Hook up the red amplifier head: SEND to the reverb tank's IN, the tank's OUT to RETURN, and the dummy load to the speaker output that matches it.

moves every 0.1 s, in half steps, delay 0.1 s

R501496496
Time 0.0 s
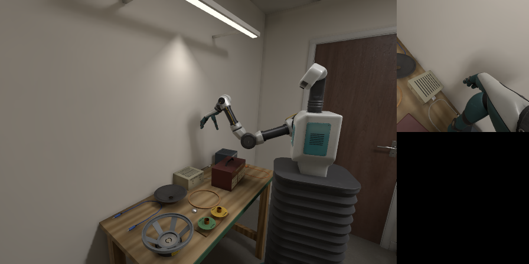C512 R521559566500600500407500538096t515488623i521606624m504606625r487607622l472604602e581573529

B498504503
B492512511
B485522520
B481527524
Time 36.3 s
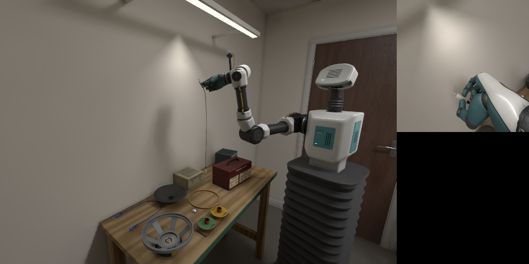C512 R503488497407535487486500599000t517535606i519556608m507545563r490543556l478542550e570549478

B517515479
B523520471
B528525465
B533529459
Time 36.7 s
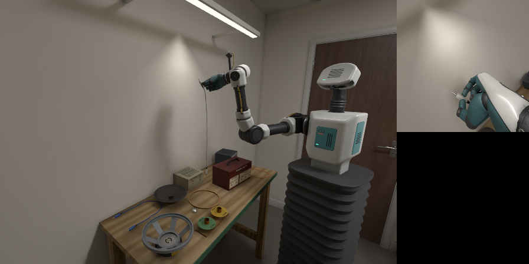C512 R503488499406535492492500600000t517535606i519556608m507545563r490543556l478542550e569549475

B537532454
B541535448
B545538443
Rt501504498i501495496 B548540441
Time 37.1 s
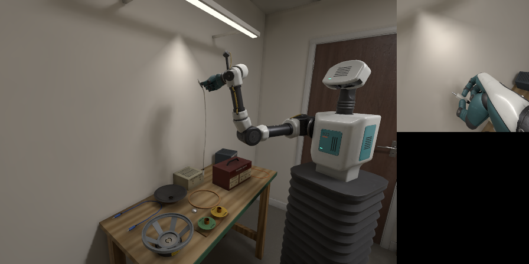C512 R502488501406535504505500600000t517535606i519556608m507545563r490543556l478542550e564549470

B551542438
B552543437
B552543435
B552543435
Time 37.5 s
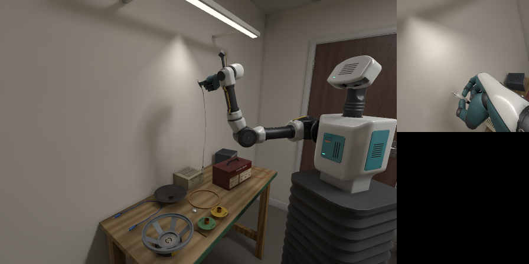C512 R501488505408535520522500598000t518535606i519556607m507545563r490543556l478542550e557549463

B552543436
B551542437
B549541439
B546538443
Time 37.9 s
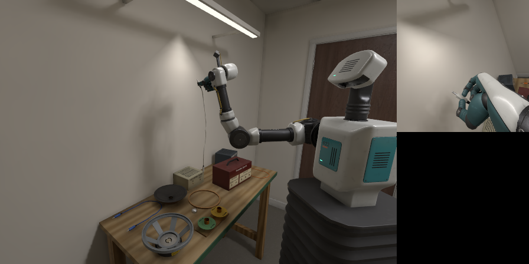C512 R501488510414535537539500592000t518535606i519556607m507545563r490543556l478542550e548549459

B543536447
B538532452
B534529457
B529525464
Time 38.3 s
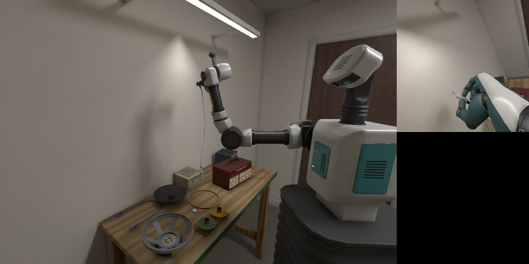C512 R501488514421535550553500585000t518535606i519556607m507545563r490543556l478542550e541549456

B524521470
B518517477
B512511484
B507506491
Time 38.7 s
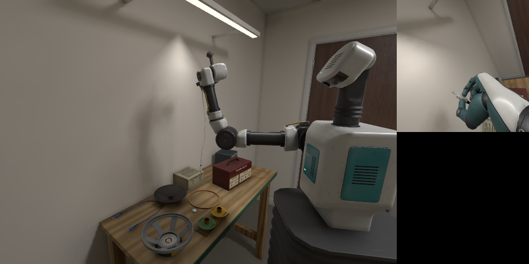C512 R502488516425535557560500580000t518535606i519556607m507545563r490543556l478542550e536549455

hold
hold
R503496497
hold
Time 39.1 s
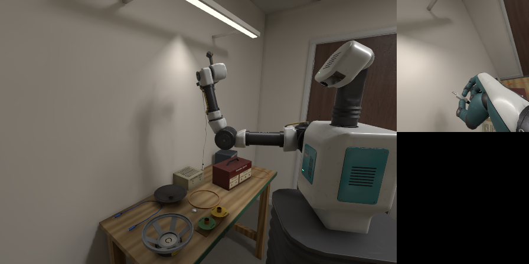C512 R503488517426535558562500579000t518535606i519556607m507545563r490543556l478542550e535549455

hold
hold
hold
hold
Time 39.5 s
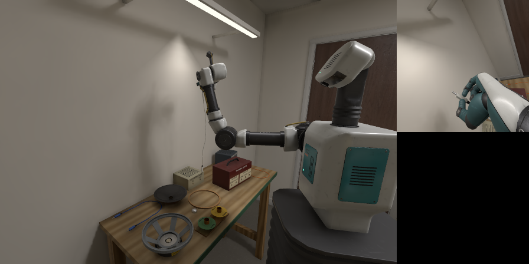C512 R502488516426535558562500579000t518535606i519556607m507545563r490543556l478542550e535549454

hold
hold
hold
hold
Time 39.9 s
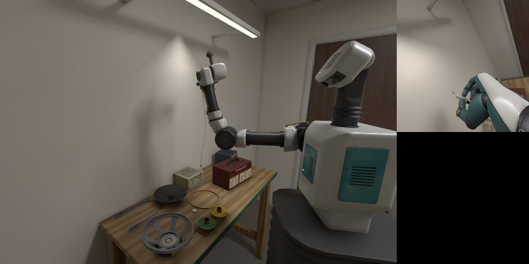C512 R502488516426535558562500579000t518535606i519556607m507545563r490543556l478542550e535549455

hold
hold
hold
hold
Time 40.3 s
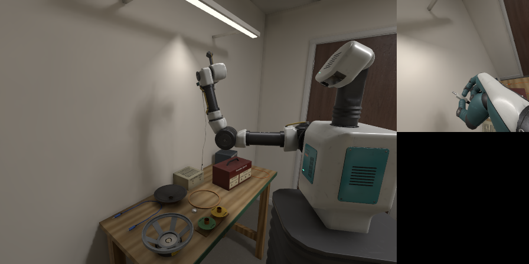C512 R502488516426535558562500579000t518535606i519556607m507545563r490543556l478542550e535549454

hold
hold
hold
hold
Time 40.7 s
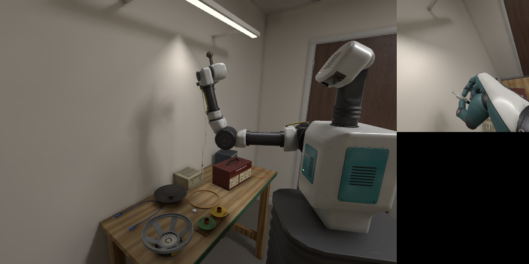C512 R502488516426535558562500579000t518535606i519556607m507545563r490543556l478542550e535549455

hold
hold
hold
hold
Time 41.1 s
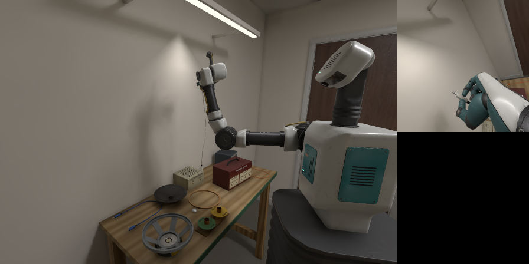C512 R502488516426535558562500579000t518535606i519556607m507545563r490543556l478542550e535549455

hold
hold
hold
hold
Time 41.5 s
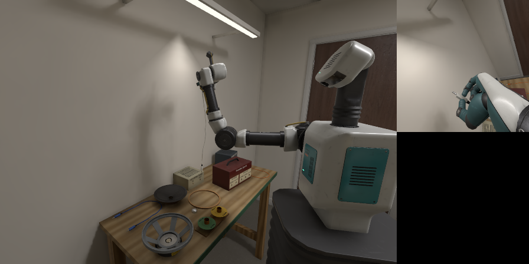C512 R502488516426535558562500579000t518535606i519556607m507545563r490543556l478542550e535549455

hold
hold
hold
hold
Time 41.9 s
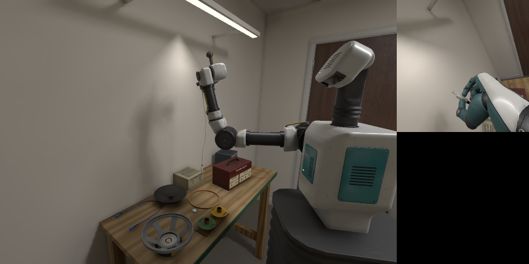C512 R502488516426535558562500579000t518535606i519556607m507545563r490543556l478542550e535549455

R499540497499500497500
R494586498498500493500
R494612498498498493500t501505498i501495497
R499610496498498493500i501495498
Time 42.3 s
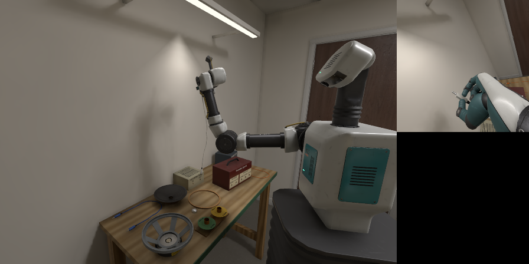C512 R502497516427537557562499579000t518535606i519556607m507545563r490543556l478542550e536556455

R507610492497498491500
R513608487497498491500i501495497
R518606483496498492500
R524606478496496492500
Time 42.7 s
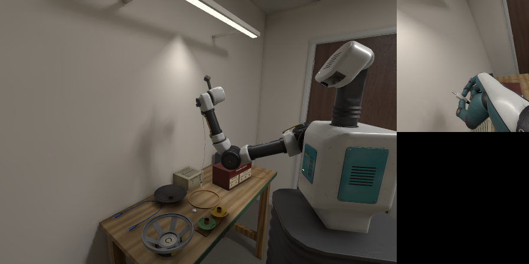C512 R502520516428542556560497580000t518535606i519556608m507545563r490543556l478542550e543576456

R533602477496496492500
R542598476496498492500
R550596474496498492500
R555594472496498492500t501506498i501494497
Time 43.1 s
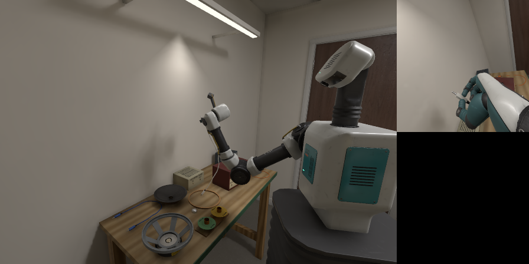C512 R508542511429546553558496581000t518535606i519556607m507545563r490543556l478542550e556594455

R560590471496498492500t501507497i501493496
R564588472494500492500t502508496i502492495
R567584475494500492500t502510495i502491494
R566584477495500490500t502511495i502490494
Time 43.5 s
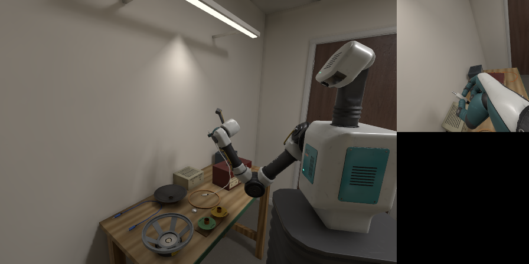C512 R520562506431551551557496582000t518536606i519556607m507545563r490543556l478542550e573609452

R565586481494500487500t501509496i501491495
R566588484492500485500t501508496i501492495
R565588487492498485500t501507497i502493496
R560590490490498484500t501504498i501495497
